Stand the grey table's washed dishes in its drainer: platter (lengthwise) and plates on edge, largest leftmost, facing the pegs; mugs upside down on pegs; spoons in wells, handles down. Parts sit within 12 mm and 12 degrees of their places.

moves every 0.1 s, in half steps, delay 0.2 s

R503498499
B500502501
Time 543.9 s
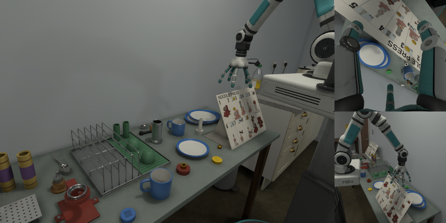C522 R606562536500600500410500456158t500410647i585472647m553573647r447573647l415472647e635426471

B500508503
B499516505
B498524508
B498531511
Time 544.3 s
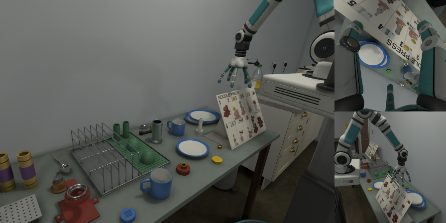C522 R603562535500600500410500456158t500410647i585472647m553573647r447573647l415472647e632426470

B498537513
B497543515
B497549517
B496553519
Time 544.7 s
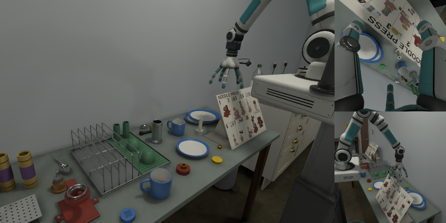C522 R585562525500600500412500452158t500410647i585472647m553573647r447573647l415472647e617426461

B496557520
B496560521
B496562521
B495562521
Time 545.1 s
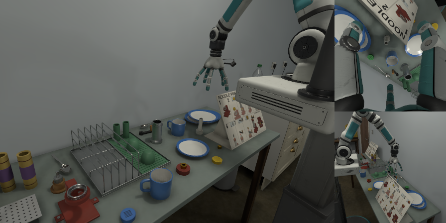C522 R557562507500600500415500447158t500410647i585472647m553573647r447573647l415472647e593426446

B495562521
B495560522
B496558521
B496555519
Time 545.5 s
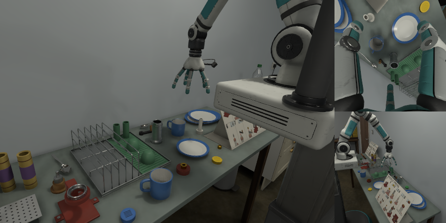C522 R529562486500600500419500442158t500410647i585472647m553573647r447573647l415472647e569426428

B497551518
B497546516
B498540514
B498534512
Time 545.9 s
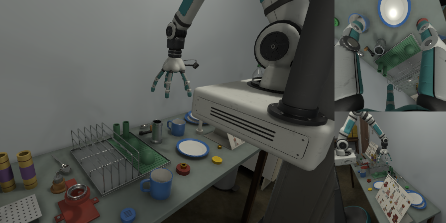C522 R506562468500600500422500437158t500410647i585472647m553573647r447573647l415472647e549426411

B498527510
B498520507
B499512504
hold
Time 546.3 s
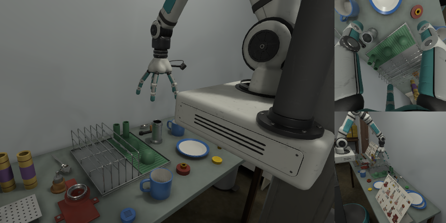C522 R494562457500600500424500435158t500410647i585472647m553573647r447573647l415472647e539426402

hold
hold
hold
hold
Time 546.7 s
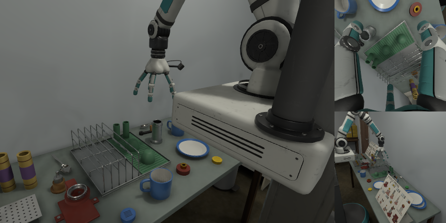C522 R493562457500600500424500435158t500410647i585472647m553573647r447573647l415472647e538426401

hold
Ri505498498l495498498
Ri514496493l486496493
Ri518494490l482494490
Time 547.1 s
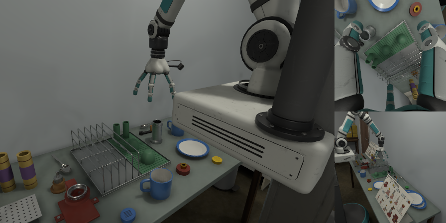C522 R493562456500600500424500435158t500410647i586472646m553573647r447573647l414472646e538426401

Ri520494486l480494486
Ri516495488l484495488
hold
hold
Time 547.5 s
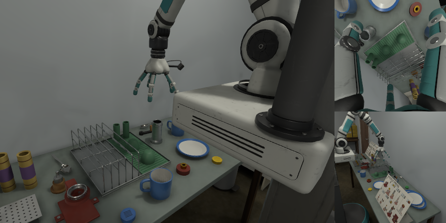C522 R493562456500600500424500435158t500410647i608465633m553573647r447573647l392465633e538426401

hold
R511512500502504496500t500502500m499498500r501498500
R521528503503508493500t500505500m497496500r503496500
R533552505506512485500t500509500m495493500r505493500
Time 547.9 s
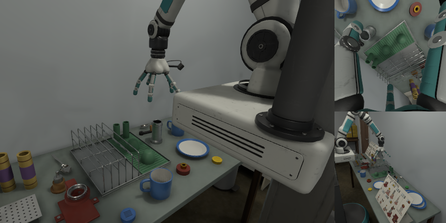C522 R494563456501600500423501436158t500411647i613463629m552572647r447572647l387463629e537427402

R545574507509516480500t500510500m494492500r506492500
R556592507512520477500t500510500m494491500r506491500
R564604508515522476500t500507500m494491500r506491500
R567610507516522474500t500506500m494491500r506491500
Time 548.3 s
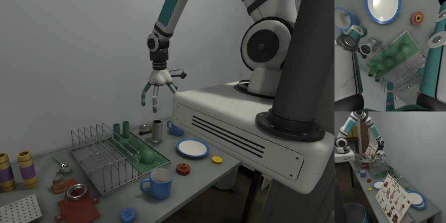C522 R503578458515599505418516445139t500422647i613463629m546563647r454563647l387463629e531433409

R567608505515522476500t500505500m493491500r507491500
R559596504515520480500t500506500m493491500r507491500
R551582503514516484500t500507500m493491500r507491500
R539558500511512490500t500508500m493491500r507491500
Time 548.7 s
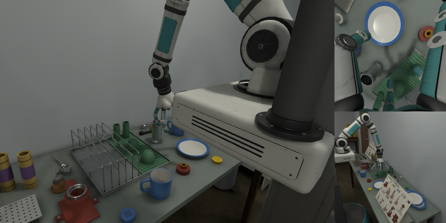C522 R516601460533594511414535462117t500430647i613463629m538552647r462552647l387463629e521448422

R526536500508508492500t500508500m493491500r507491500
R513516501t500508500m493491500r507491500
Rt500508499m493491498r507491498
Rt500508499m493490494r507490494
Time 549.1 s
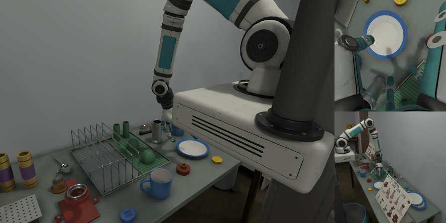C522 R522611460540591514415542469093t500440647i613463629m530542647r470542647l387463629e517457427

Rt500509500m493490491r507490491
Rt500510500m494491489r506491489
Rt500511498m494492491r506492491
R503498499t500511493m494492494r506492494
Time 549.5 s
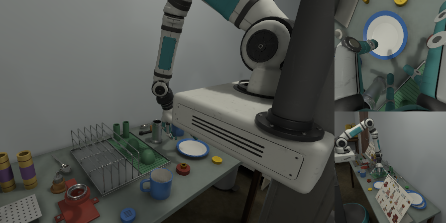C522 R522610460540591514415542469065t500451647i613463629m521529638r479529638l387463629e517457427

R505498498t500511491m494492498r506492498
Rt500510489m494492499r506492499
Rt500510492m497496500r503496500
Rt500510496m497495500r503495500
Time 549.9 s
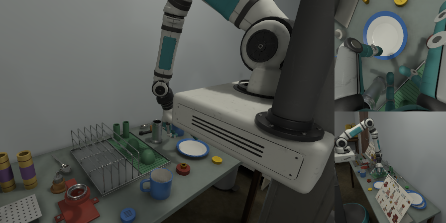C522 R523610460540591514415542469040t500465637i613463629m514520633r486520633l387463629e517456427

Rt500508499m498497500r502497500
Rt500507500
hold
R502506501t500502499m499499499r501499499
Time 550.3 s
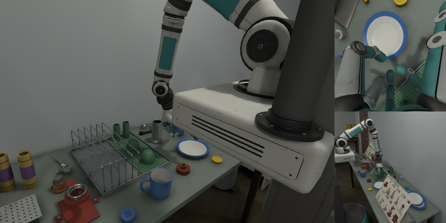C522 R523610460540591514415542469026t500476633i613463629m511516633r489516633l387463629e517456427

R501528503t500504497i499500501m498497498r502497498l501500501
R503554503t500503500i500500499m500501500r500501500l500500499
R502574505502500501500t500502499i499500500m499499499r501499499l501500500
R503580503t500503498i498501502m498497498r502497498l502501502
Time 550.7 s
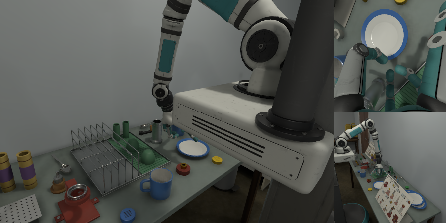C522 R523617460540591514415542469021t500480631i612464630m510514632r490514632l388464630e515462430

R504570502t500501501i504499496m501501501r499501501l496499496
R506550501i504499496l496499496
R506530501t500499502
R506516501i504499496l496499496
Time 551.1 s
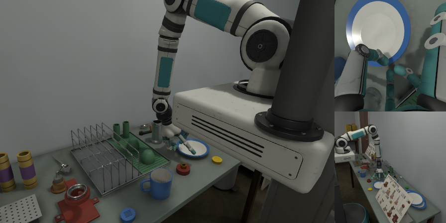C522 R523632461540591514415542469020t500482632i610464632m510514632r490514632l390464632e512475435

R510506502i504499496l496499496
R512502503
R512498503
R512492503501498498500
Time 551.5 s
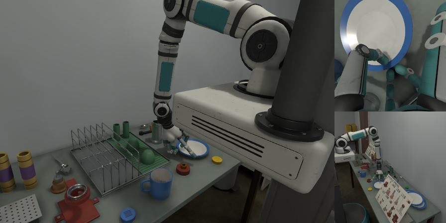C522 R524634462540591515415542469022t500481633i611464631m511515633r489515633l389464631e512478436

R510488502502498495500
R506484501504500491500
R504482500506500485500
R504484500505500483500
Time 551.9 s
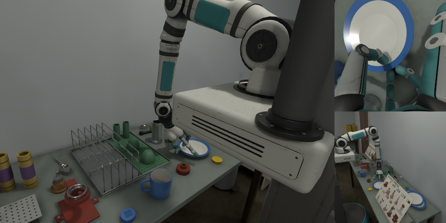C522 R526632462543589516417546469023t500481633i611464631m511516633r489516633l389465631e512477436

R504488500505500483500
R503492499506500487500
R503494499
hold
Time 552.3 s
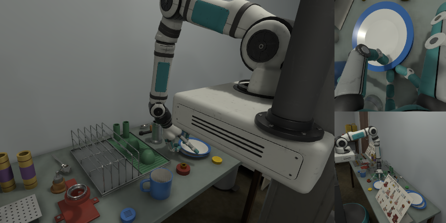C522 R527629462553582520423557472023t500481633i611465631m511516633r489516633l389465631e508478433

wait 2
Rt500501500i502499498m499499500r501499499l498499498
Rt500504500m497496500r503496500
Rt500505500m497495500r503495500
Rt500505500m497495499r500499499
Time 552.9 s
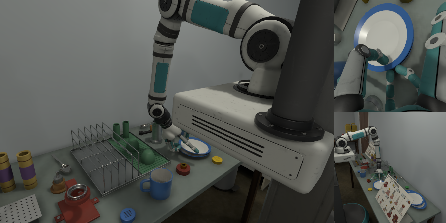C522 R527629462553582520423557472022t500482633i611464631m511516633r489516633l389464631e508478433

Rt500505500m500499499r499501499
Rt500505500
Rt500505500
Rt500505500
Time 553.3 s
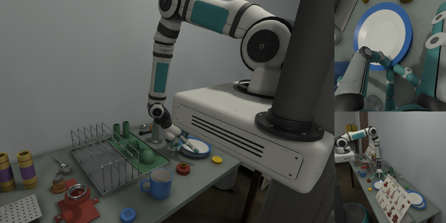C522 R527629462553582520423557472014t500488633i611464631m509512633r490514632l389464631e508478433

Rt500505500
Rt500501499m499498499r501499500
Rt500501497i500500499m497496497r502497498l500499500
Rt500503495i497501503m496494495r504495496l503501503
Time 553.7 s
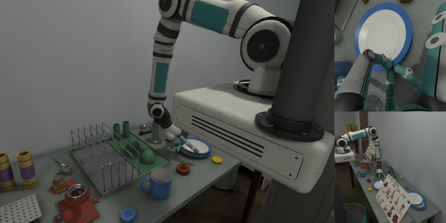C522 R527629462553582520423557472011t500494633i611464631m510513633r489514632l389464631e508478433

Rt500505495i494502505m496494495r504495496l506502505
Rt500504497i494502505l507503506
Ri494502504l506502505
Ri495502504l506502505
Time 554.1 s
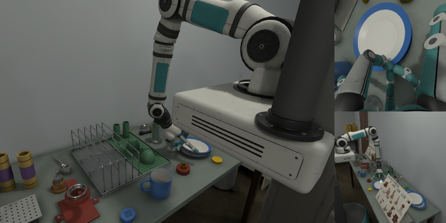C522 R527629462553582520423557472005t500495629i606466635m507511631r492511630l393465634e508478433

R502498501501502498500i496501503m497495497
Ri495501503r501496498
R503498499499500497500i498500501
R499494497t500504498
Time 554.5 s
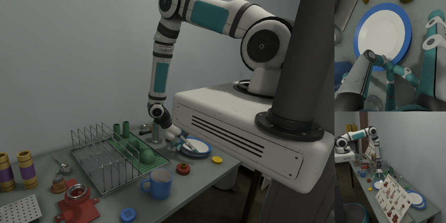C522 R527629463554582520423558473005t500495630i601467639m507511631r492511630l399467639e508479433

R493492495501500498500i498501501
R485490494i497501502r502496497
R478490490501500498500t500505497i496501502m497494496
R470488489502500496500
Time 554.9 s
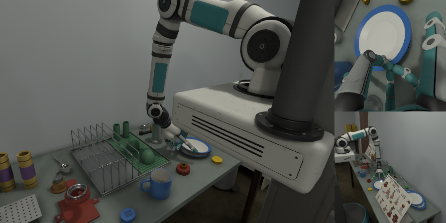C522 R526628462556581520424559472005t500495630i598468641m507511632r492511631l400468640e507478431

R468490488
R469496486502500496500t500505496i497501501m497493495r502495497
R471500487
R476502490502500496500i496501502
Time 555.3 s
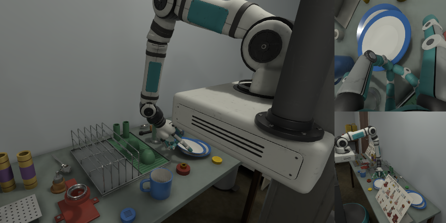C522 R519626460557579521425561473004t500496631i594469643m507511632r492511631l400468640e502478427

R487504494
R495504498
hold
hold
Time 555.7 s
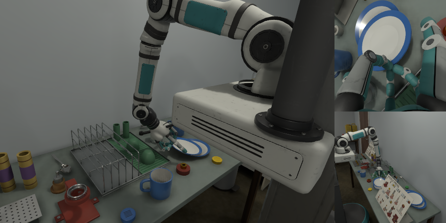C522 R514627458559578522427563474004t500496631i590470645m507510632r492511631l400468640e499481425

R503500499501500498500i499501500m498494495
Rt500502498m499497498r501498499
R504502502499500497500t500499500i501500500m500501500r499500500
R504502502499500497500i501499500
